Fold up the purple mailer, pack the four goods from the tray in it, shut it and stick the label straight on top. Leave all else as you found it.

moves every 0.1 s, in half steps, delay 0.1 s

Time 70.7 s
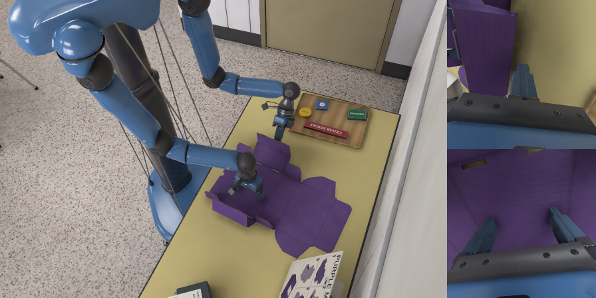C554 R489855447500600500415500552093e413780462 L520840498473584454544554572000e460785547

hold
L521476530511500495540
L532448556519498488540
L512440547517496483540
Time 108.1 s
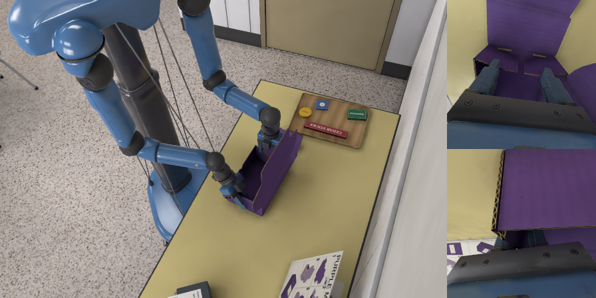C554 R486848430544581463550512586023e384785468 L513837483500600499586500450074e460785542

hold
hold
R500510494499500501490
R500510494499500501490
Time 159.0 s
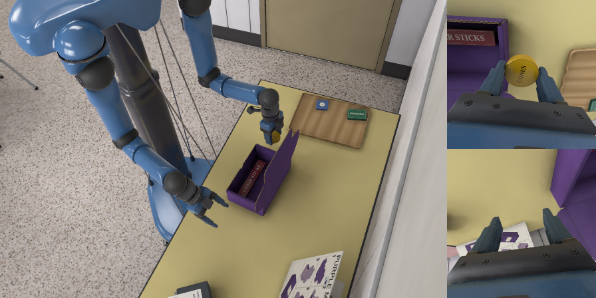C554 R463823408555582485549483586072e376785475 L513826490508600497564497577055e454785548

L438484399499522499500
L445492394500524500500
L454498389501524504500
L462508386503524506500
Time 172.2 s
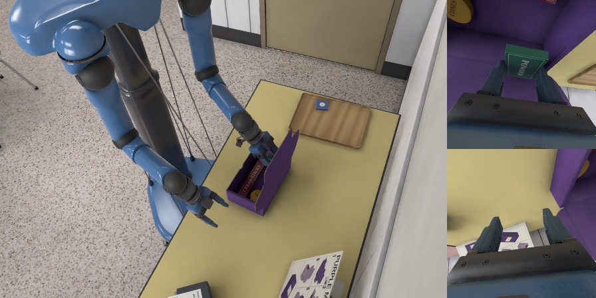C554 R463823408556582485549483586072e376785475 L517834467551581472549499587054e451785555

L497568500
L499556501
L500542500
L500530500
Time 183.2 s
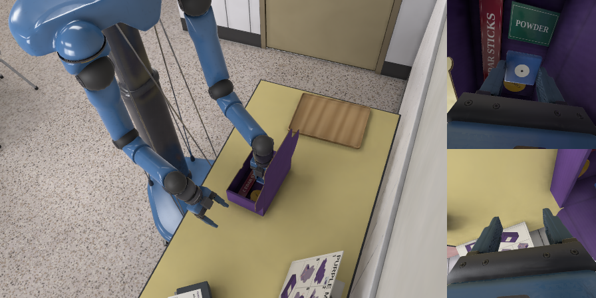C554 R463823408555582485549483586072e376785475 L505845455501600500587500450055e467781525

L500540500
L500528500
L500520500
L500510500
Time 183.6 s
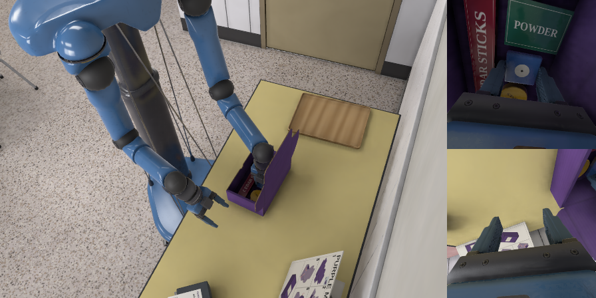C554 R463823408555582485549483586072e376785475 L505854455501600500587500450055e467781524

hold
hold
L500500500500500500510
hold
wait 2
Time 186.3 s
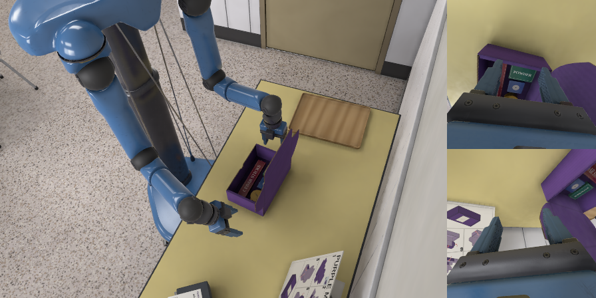C554 R480810393552583520474493596072e402779443 L521825492506600496591493459065e459785545

R529476472493460501500 L604480561500492492500
R529476472493458501500 L613476533
R530474471493458501500 L617472506501502499500
R530474471494460503500 L618468481503508503500
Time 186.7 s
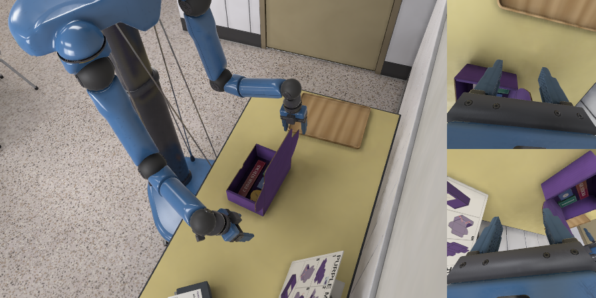C554 R487805387543585531444498583072e413771430 L545820499510599496592490462065e472783539

R529476469496460501500 L611464462504512507500
R527476471494458500500 L603460448507516510500
R524476474493462501500 L590460443505518511500
R514484483496476501500 L553474463504512507500
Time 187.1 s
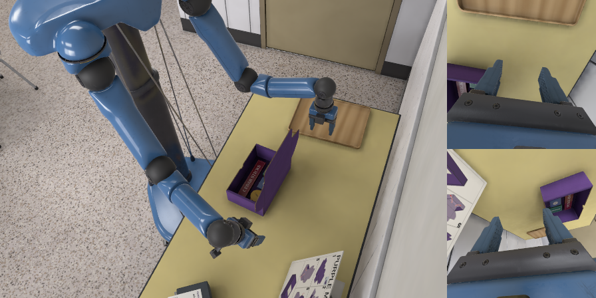C554 R493800381531586540422500562072e424758418 L568812489501600500587499451065e498770526

L516490488
L497498500499500499500
hold
hold
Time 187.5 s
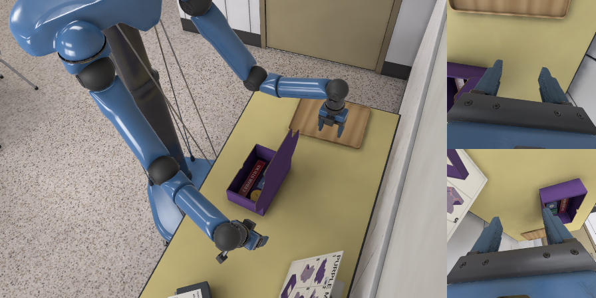C554 R493799380530587540419500559072e425756417 L570811487501600500586499450065e500768524

hold
hold
L500504500
hold
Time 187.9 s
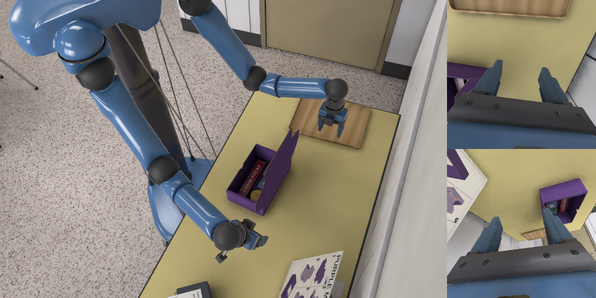C554 R494799380530587540420500559072e425756417 L570811487501600500587499450065e500768524

hold
hold
L500498500
B496501503
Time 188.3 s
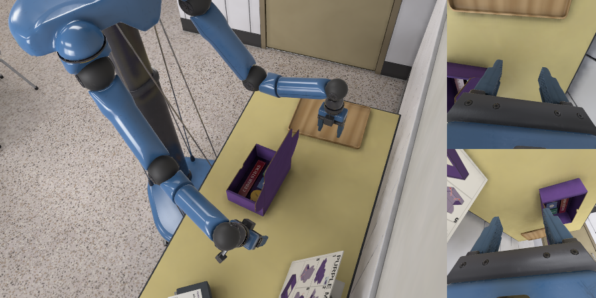C554 R493799380530587540420500559072e425756417 L570811487501600500587499450065e500768524

B483502512
R500498503 B468503523
R496490510499500499500 B457503531
B455504532
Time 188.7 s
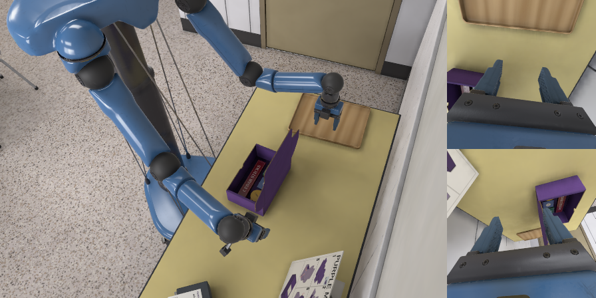C554 R495800393527586542416499554072e423756427 L564812505500600501589500455065e492768539

R491490508 B461503527
B476502517
hold
hold
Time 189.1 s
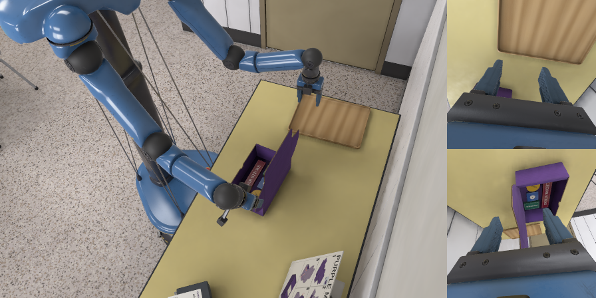C554 R491797411526587542413501549072e420757438 L554810526502600499592498461065e482768553

hold
L504504499
hold
hold
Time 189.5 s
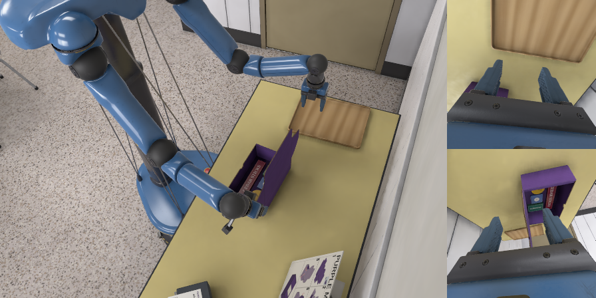C554 R494800407525587544413500550072e421756436 L557812522500600500592500460065e483768551

hold
hold
hold
hold
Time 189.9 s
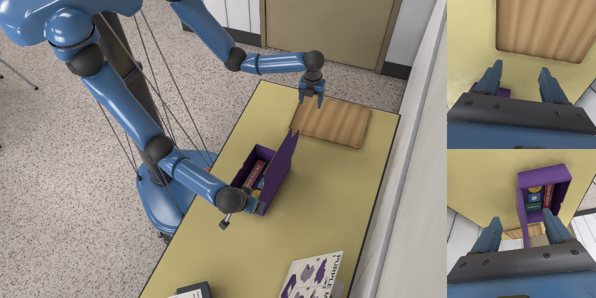C554 R493799408525587543413500550072e420756437 L556811524501600500592499460065e483768552

R500500500500500500468 L488488467487504507475 B500500500
R499496501 L473474434474508514500
R499496501 L466468422470508515500
L467470420469508514500
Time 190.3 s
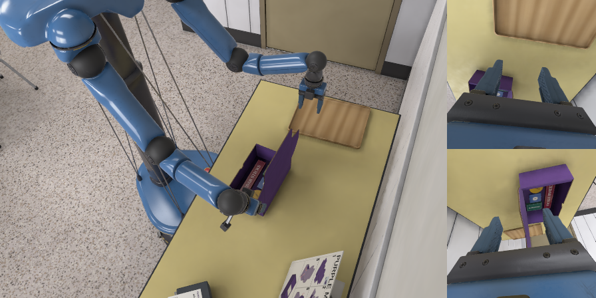C554 R493799408525587543413500550061e421756437 L552807512492599485590500456050e484767550

R503502497 L469474419467508515500
L467474420467506515500
R503502497 L464472426469506516500
R500500500500502500500 L463472433471506517500
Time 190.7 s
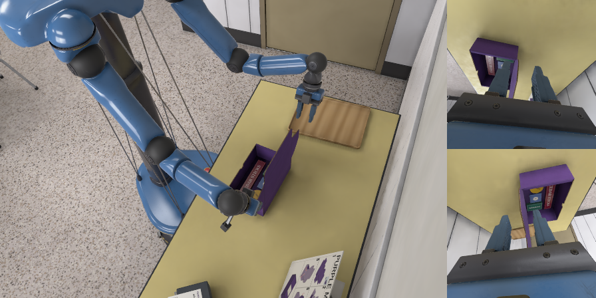C554 R494799407525587543413500550040e421756436 L544801494480591463588500452040e485766548

L475480460483504511500
hold
R500500500
hold
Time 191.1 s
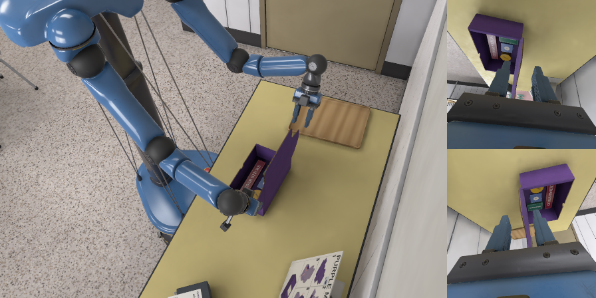C554 R494799407525587543414500550040e421756436 L541799489475587457587500450040e485765547

R503504503 L500506500
R508522514501498501500 L493524490501504501500
R512540524503498506500 L488544481503508503500
R514546526501498504500 L486548480
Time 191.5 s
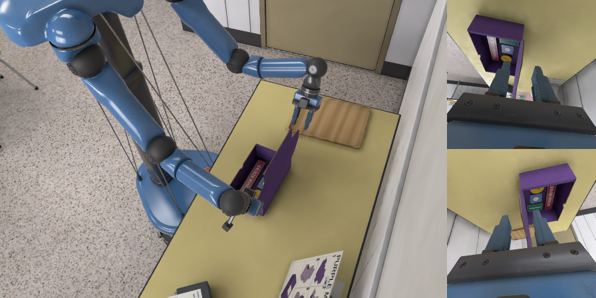C554 R495804410523587544413498550040e422755437 L540804487473587458585502448040e485765546

R512540521 L488540481501502501500
R507522513 L492522489
R501506504 L497506497
hold
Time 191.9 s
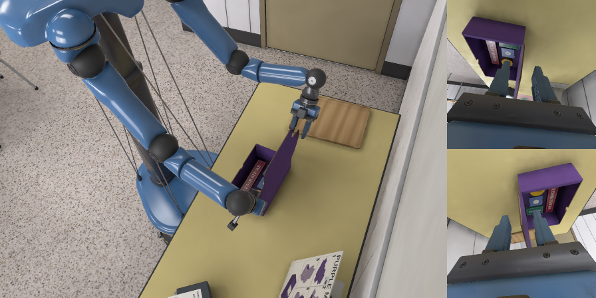C554 R497810413523587544413498549040e423756439 L538810484472587459585503447040e484765545

L499498501
hold
hold
R499498501
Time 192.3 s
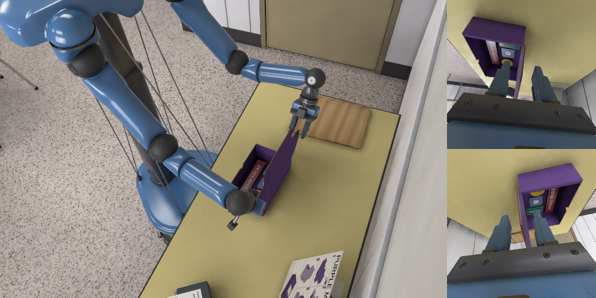C554 R497810413523587544413498549040e423756439 L538810484472587459585503447040e484766545

L499496499
hold
hold
hold
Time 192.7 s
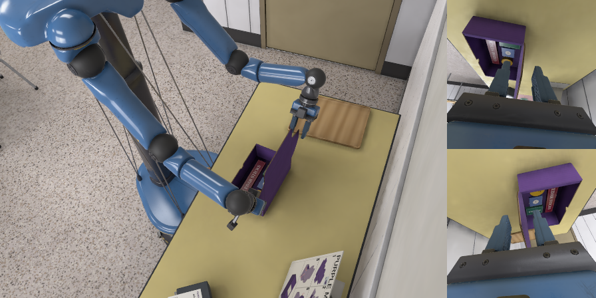C554 R497810413523587544413498549040e423756439 L538809484472587459585503447040e484765545

R500498500500500500460 L500500500500500500460
hold
hold
hold
hold
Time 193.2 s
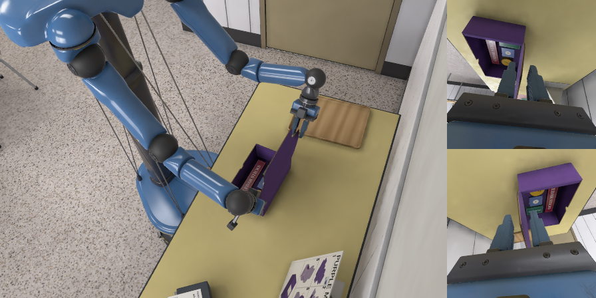C554 R497809413523587544413498549016e423756439 L538810484472587459585503447009e484765545

hold
hold
L499500501
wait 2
R491500506500518500500 L491500506499482499500
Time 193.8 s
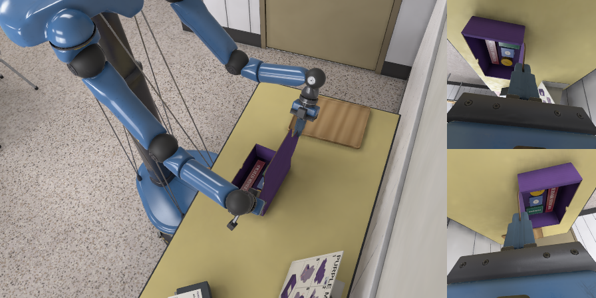C554 R497809413523587544413498549002e423756439 L538810484472587459585502447002e484766545

R483500511499538499500 L481500510499462499500
R479500515497544497500 L476500512497456497500
R480500517499544496500 L474500511496456496500
R481500518497544494500 L476500507496456496500
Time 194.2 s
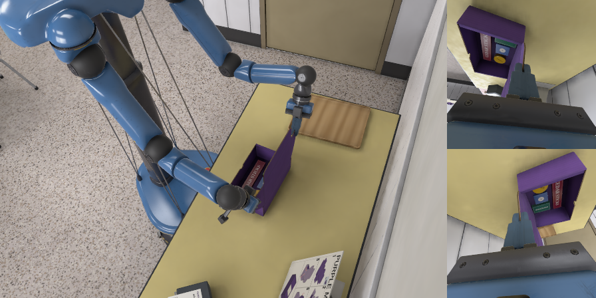C554 R494809415535587536429500570002e411769448 L534810486486587452596499471002e471775551

R483502517497544494500 L477502505496454496500
R484504518499544493500 L476502504494454494500
R484504521499544493500 L473502504494456494500
R485504522499544490500 L475504502492456494500
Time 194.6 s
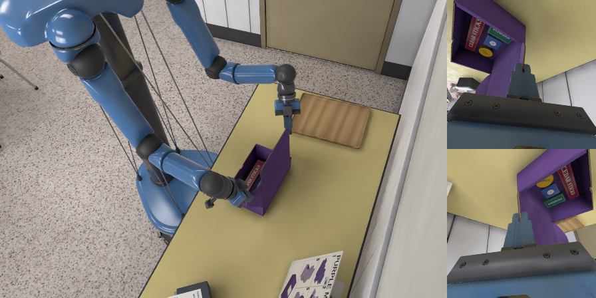C554 R490810419549585519456505590002e400778460 L529810487507585448600495506002e456781558

R485506522499542490500 L473504501492456494500
R488506522499542490500 L473504498492456494500
R490506524500542489500 L475506497489456494500
R491508525502542487500 L475508497489456494500
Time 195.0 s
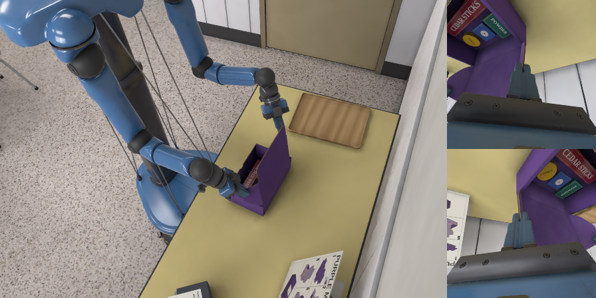C554 R487811424559581500489508599002e388783471 L523811487529581449592492539002e442784564

R493508524502542487500 L475508494487458496500
R493508524503542486500 L476508493486458494500
R495510524503542486500 L476508493486458494500
R497510523503540483500 L478510491485458496500
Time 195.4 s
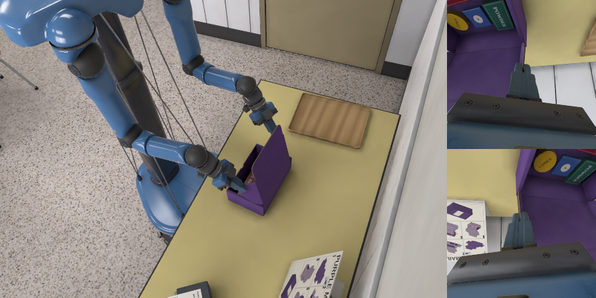C554 R485812430564574480523507597002e378785480 L518813486550574454573493568002e434785571

R497510523503540483500 L479510490482458495500
R500510523506540483500 L480510488482458495500
R498512521506538480500 L482510490482460495500
R493518515498524477500 L482516498482476487500
